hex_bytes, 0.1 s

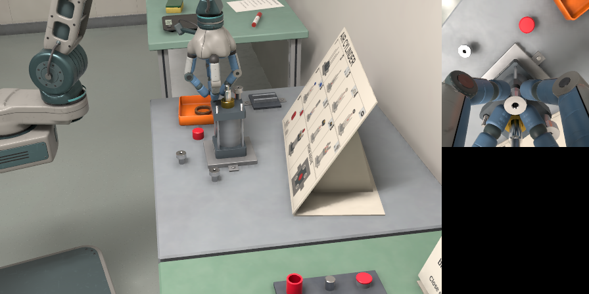R -40 602 1296, 0 100 0, 99 0 12, 22, tips 0 -21 156, 21 0 157, 0 21 156, -21 0 156. Base. Camera 767, -2 51 86, 100 4 0

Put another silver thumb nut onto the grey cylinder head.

800800800800800800D37800800800800800800800800800800800800800800800
